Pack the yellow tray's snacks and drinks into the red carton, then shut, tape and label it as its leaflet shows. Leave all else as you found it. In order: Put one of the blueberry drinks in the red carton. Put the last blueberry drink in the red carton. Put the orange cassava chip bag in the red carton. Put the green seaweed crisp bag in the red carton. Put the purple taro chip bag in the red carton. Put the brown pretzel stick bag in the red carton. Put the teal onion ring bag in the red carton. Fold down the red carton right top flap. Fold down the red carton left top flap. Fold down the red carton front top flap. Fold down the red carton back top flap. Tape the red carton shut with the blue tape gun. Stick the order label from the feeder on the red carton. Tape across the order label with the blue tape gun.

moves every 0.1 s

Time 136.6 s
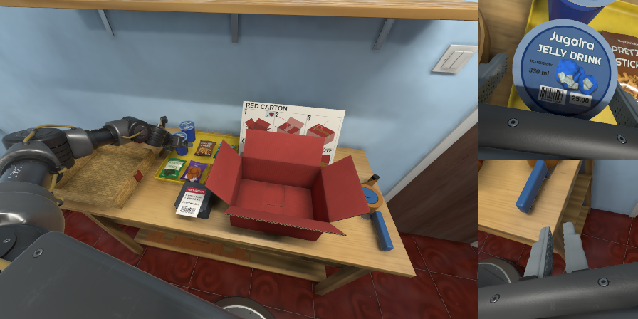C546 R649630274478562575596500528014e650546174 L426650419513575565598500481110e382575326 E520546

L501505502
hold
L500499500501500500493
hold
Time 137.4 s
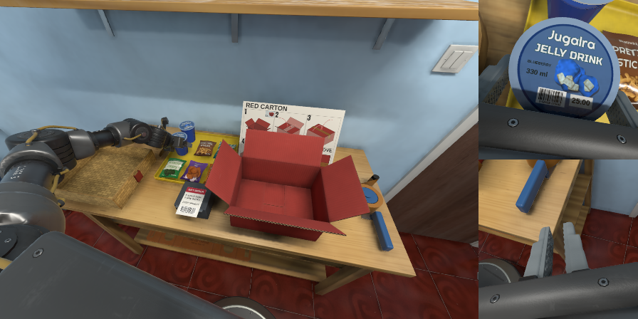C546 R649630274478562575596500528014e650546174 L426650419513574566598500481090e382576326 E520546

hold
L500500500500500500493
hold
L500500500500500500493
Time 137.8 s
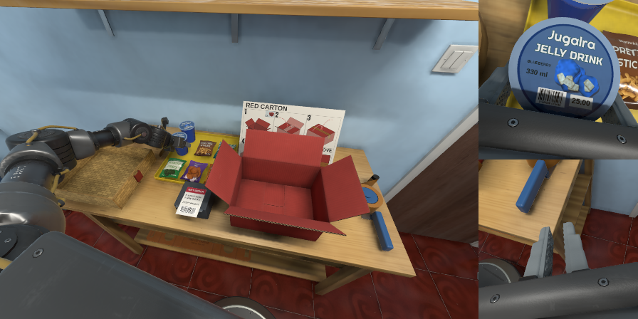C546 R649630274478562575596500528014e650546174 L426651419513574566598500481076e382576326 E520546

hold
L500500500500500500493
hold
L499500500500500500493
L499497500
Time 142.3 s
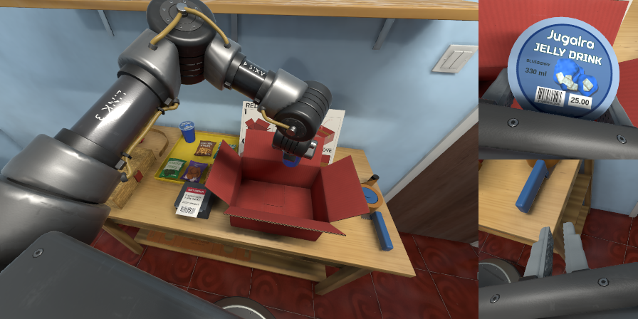C546 R649630274478562575596500528014e650546174 L546605356529575560590500457072e478523334 E520546

L518549490
L510553495
L505555499e510547504
L504555499500500499500
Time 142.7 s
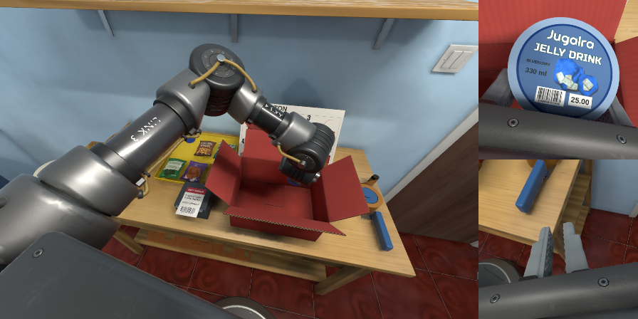C546 R649630274478562575596500528014e650546174 L552627353529574560590501456072e487540334 E520546

L503551499
L502547499
L500537500
L499528500500500500528
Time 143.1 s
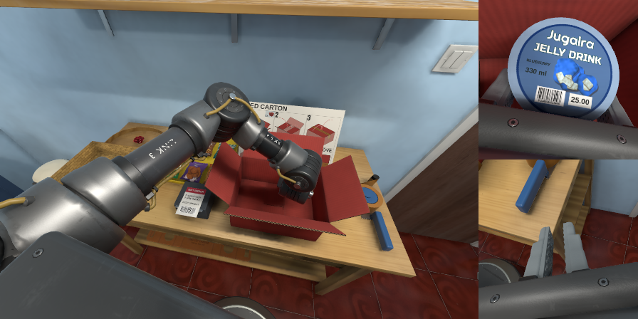C546 R649630274478562575596500528014e649546174 L554646353529574560590500456072e490556334 E520546

L498514501
hold
hold
hold
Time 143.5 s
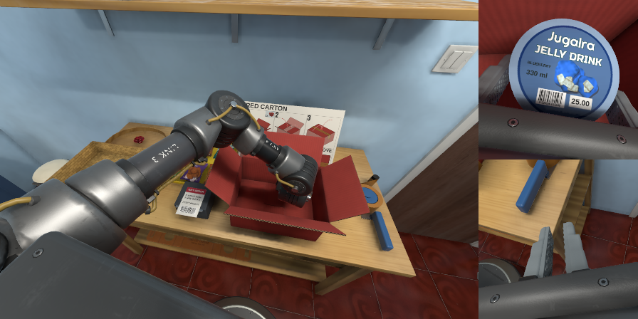C546 R649630274478562575596500528014e650546174 L554650353529574560590500456100e490559334 E520546

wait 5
L499500500
hold
hold
hold
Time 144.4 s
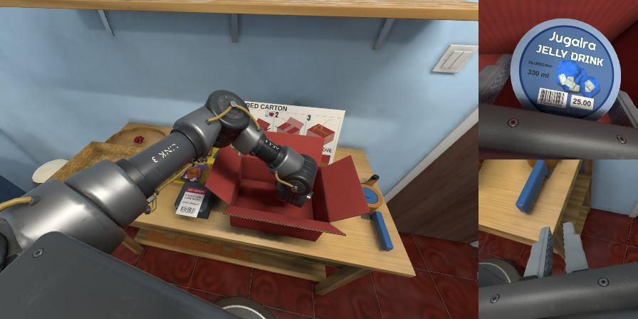C546 R649630274478562575596500528014e650546174 L554650353529574560590500456100e490559334 E520546

L498481497
L496461494e498470502
L495447494e496457501
L493445497500499500500
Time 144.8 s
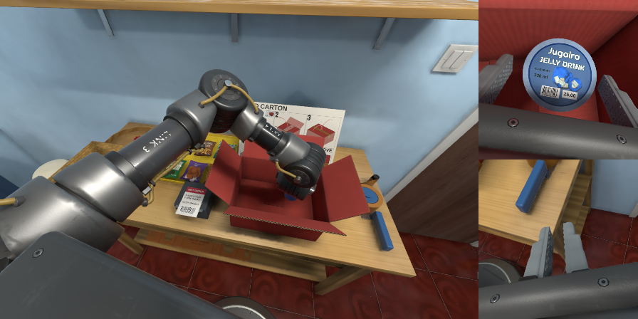C546 R649630274478562575596500528014e650546174 L552634351530574560590500456100e489548335 E520546

L492443500500498500500
L490444503500498500500e489452497
L481448511500498501500e482451498
L472455518500497501500e473451499
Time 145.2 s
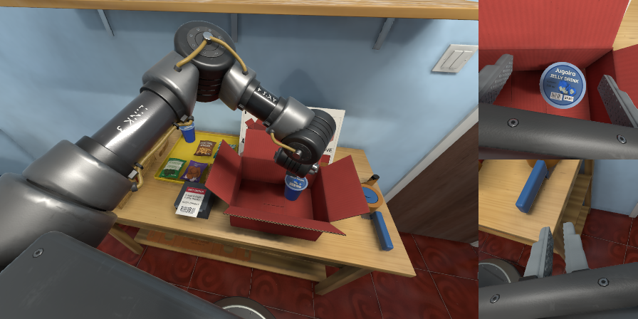C546 R649630274478562575596500528014e649546174 L546612354528574561591500459100e483530334 E520546

L463465525500497500500e461461505
L457475530500497500503e453475510
L453484534499497500500e449487513
L453489536499497500500
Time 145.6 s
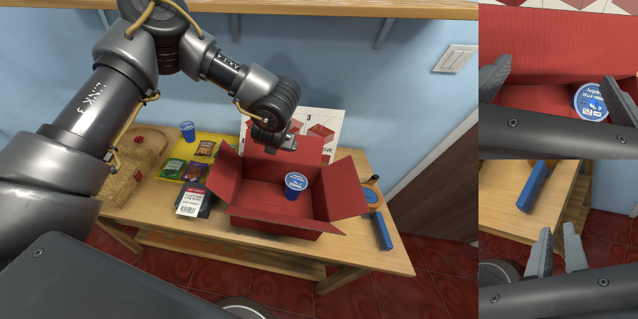C546 R649630274478562575596500528014e650546174 L529603366525574562593500463103e465518338 E520546

L453492536500497500500
L452495536500497500500
L453497535500497500500
L453498535500497500500e450504503
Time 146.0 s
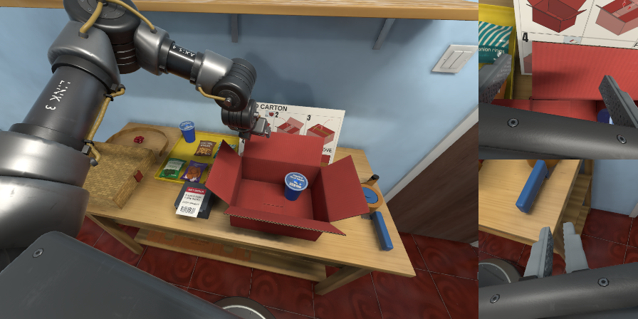C546 R649630274478562575596500528014e650546174 L510601381523575563594500466103e443519342 E520546

L453500536500497500503
L453501536500497500500
L453502535500497500500
L452503535501497500500
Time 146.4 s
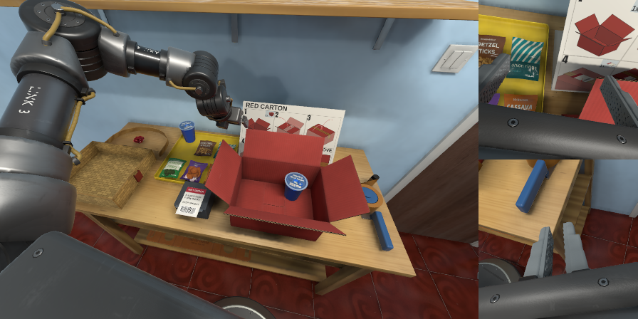C546 R649630274478562575596500528014e650546174 L490601395520575564595500470106e424522342 E520546

L453505534e461512495
L452506535500498500500e465511494
L453508534500497500500e469513494
L453511534500497500500e470518494
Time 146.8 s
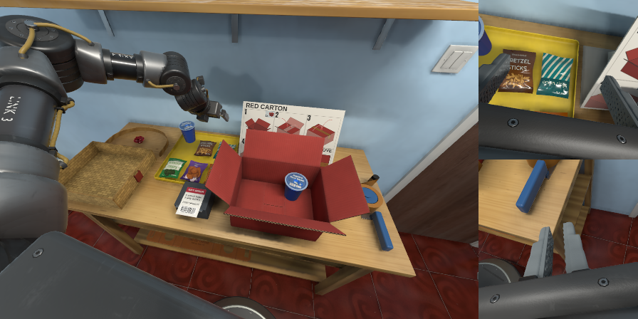C546 R649630274478562575596500528014e650546174 L471605410517575564596500474106e409528340 E520546

L453515532500497500500
L453517532
L454522529501498500500e479528497
L455527528501497500500
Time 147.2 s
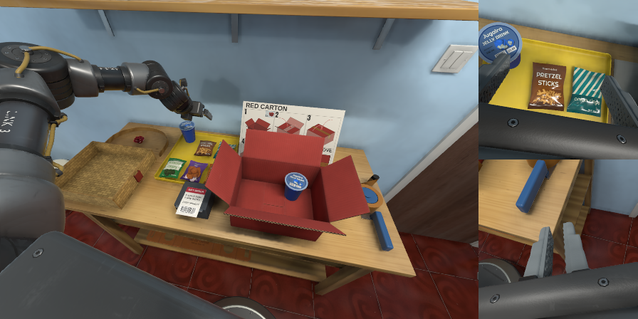C546 R649630274478562575596500528014e650546174 L452612422515575565597500477106e400537338 E520546

L458531525
L459534524500498499500
L460535523500498499500
L462533521500498500500
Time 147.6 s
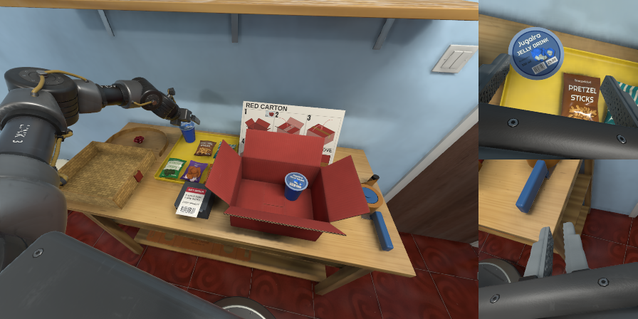C546 R649630274478562575596500528014e650546174 L435626432514575565598500480106e396547338 E520546

L476521514501498500500
L491508505501499500500
hold
hold
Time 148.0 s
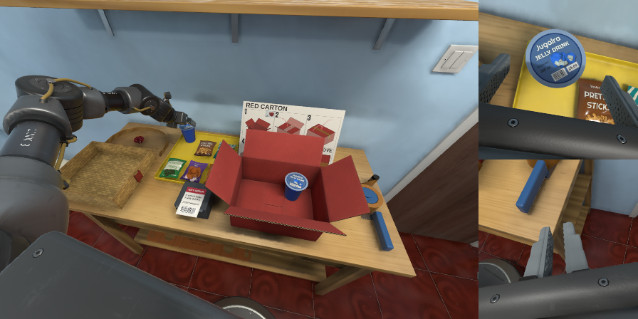C546 R649630274478562575596500528014e650546174 L431630435513574566598500481106e396552338 E520546

hold
hold
hold
L501501500
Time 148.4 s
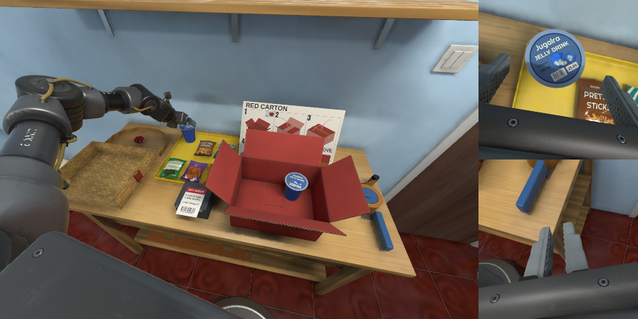C546 R649630274478562575596500528014e650546174 L431630434513574566598500481106e397551338 E520546

hold
hold
hold
L500516508
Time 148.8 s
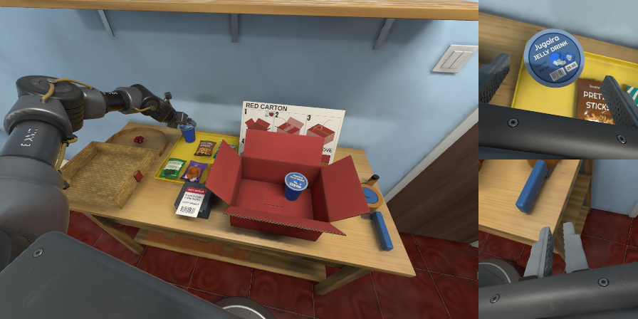C546 R649630274478562575596500528014e650546174 L431630435513574566598500481106e397552338 E520546

L499532515
L500540518
L501536517
L502531513
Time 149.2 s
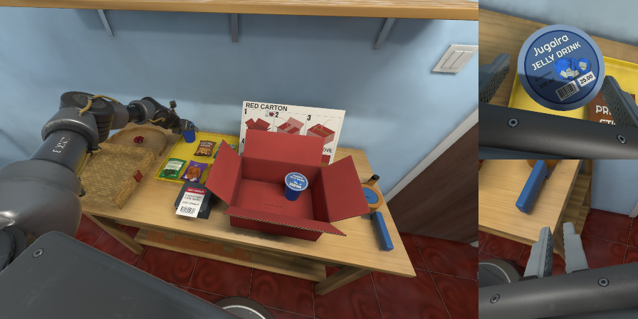C546 R649630274478562575596500528014e650546174 L431645441513575565598500481106e406562342 E520546

L501525509
L501515505
hold
hold
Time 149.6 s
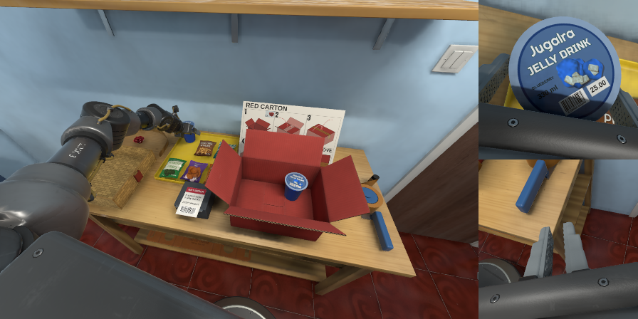C546 R649630274478562575596500528014e650546174 L432651444513574566598500481106e412569343 E520546

L500500500500500500493
hold
L500500500
L500500500500500500493
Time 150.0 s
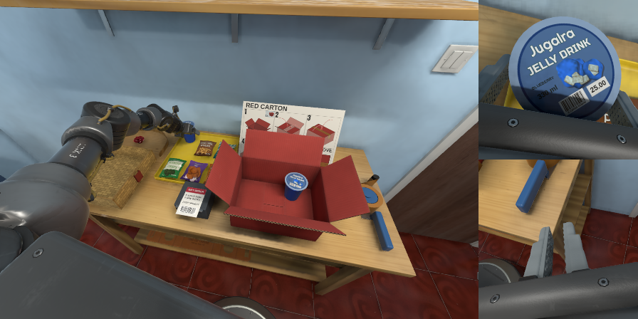C546 R649630274478562575596500528014e650546174 L432651444513574566598500481093e413569343 E520546

hold
L500499500500500500493
hold
L500500500500500500493
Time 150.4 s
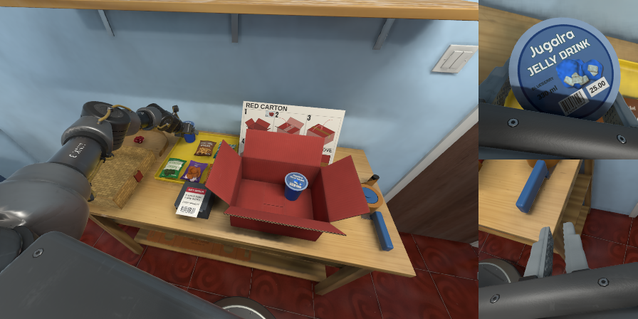C546 R649630274478562575596500528014e650546174 L432651444513574566598500481079e413569343 E520546

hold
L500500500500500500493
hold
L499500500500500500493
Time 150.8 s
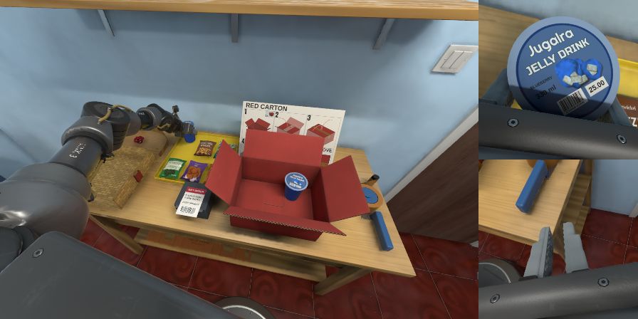C546 R649630274478562575596500528014e650546174 L432651444513574566598500481071e413569343 E520546

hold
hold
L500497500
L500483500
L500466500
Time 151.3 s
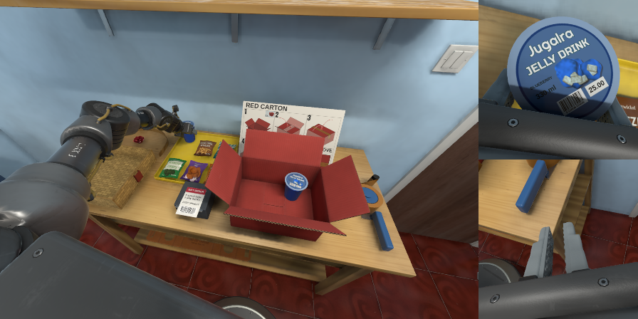C546 R649630274478562575596500528014e650546174 L432649443513575565598500481071e412568343 E520546

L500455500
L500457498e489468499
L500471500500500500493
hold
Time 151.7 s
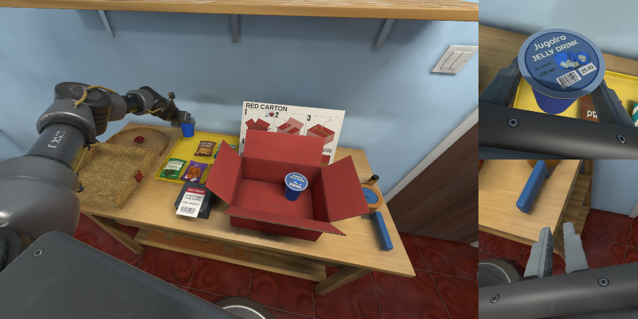C546 R649630274478562575596500528014e650546174 L432634444513574566598500481075e407557343 E520546

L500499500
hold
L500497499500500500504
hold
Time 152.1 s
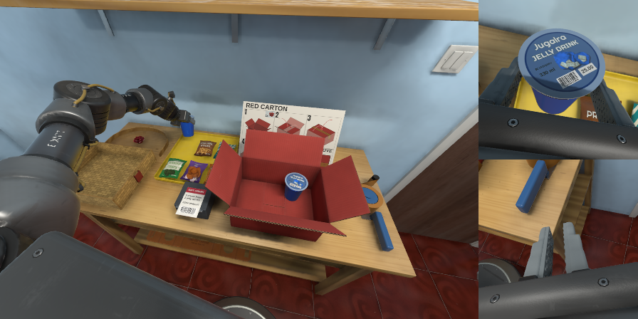C546 R649630274478562575596500528014e650546174 L432634444513575565598500481075e407556342 E520546

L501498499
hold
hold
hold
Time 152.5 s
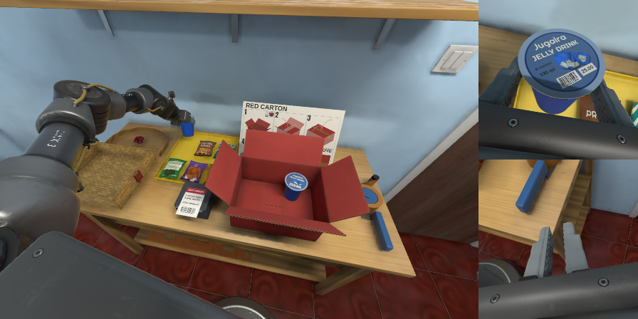C546 R649630274478562575596500528014e650546174 L432634444513575565598500481075e407556342 E520546

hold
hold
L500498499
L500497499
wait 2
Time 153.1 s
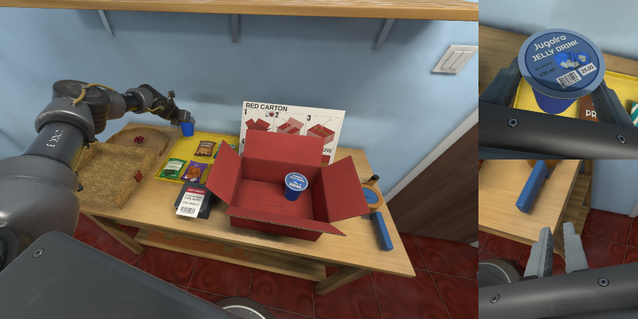C546 R649630274478562575596500528014e650546174 L432633443513575565598500481075e407556342 E520546

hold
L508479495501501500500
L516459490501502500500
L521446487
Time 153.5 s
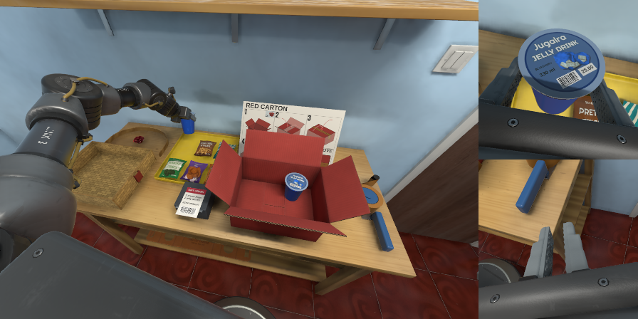C546 R649630274478562575596500528014e650546173 L435626441513574566598500480075e405551341 E520546

L522448485500503500500
L525452481500503500500
L529459477499503500500
L534467472499503499500e497475494
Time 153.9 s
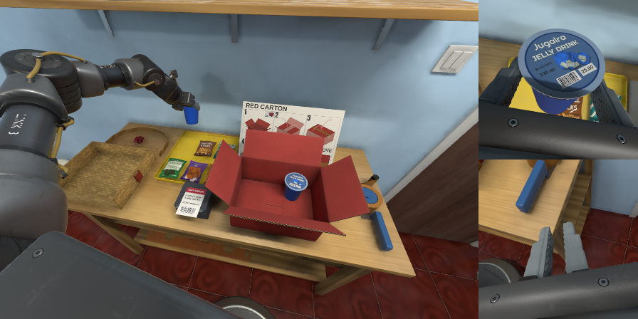C546 R649630274478562575596500528014e650546174 L445607435516574565597500476075e401539339 E520546

L538474467500504499500e499478495
L540480463500504500500
L541484462500503500500
L541488462500503500500
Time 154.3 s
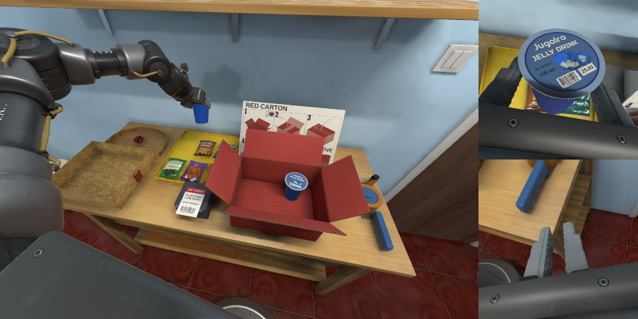C546 R649630274478562575596500528014e650546174 L460598421519574564596500472075e401531337 E520546

L541493462500503500500
L541495461500503500500
L541496460500503500500e519487504
L541497460500504500500e523486504
